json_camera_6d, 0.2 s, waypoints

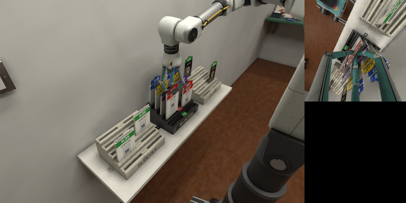R 92 -47 862, 8 76 65, -78 -36 52, 2, tips 0 -11 199, 3 3 199, -5 4 198. Base. Camera 698, 0 -80 -60
{"arm": {"position": [0.092, -0.047, 0.862], "rotation": [-0.626, 0.542, -0.561, -0.776, -0.362, 0.516], "gripper": 0.002, "thumb": [0.000, -0.011, 0.199], "index": [0.003, 0.003, 0.199], "middle": [-0.005, 0.004, 0.198]}, "base": [0.000, 0.000, 0.000]}

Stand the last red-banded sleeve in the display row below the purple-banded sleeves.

{"arm": {"position": [0.090, -0.040, 0.863], "rotation": [-0.623, 0.546, -0.560, -0.778, -0.361, 0.514], "gripper": 0.003, "thumb": [0.000, 0.001, 0.194], "index": [-0.011, -0.007, 0.192], "middle": [0.008, -0.005, 0.192]}, "base": [0.000, 0.000, 0.000]}
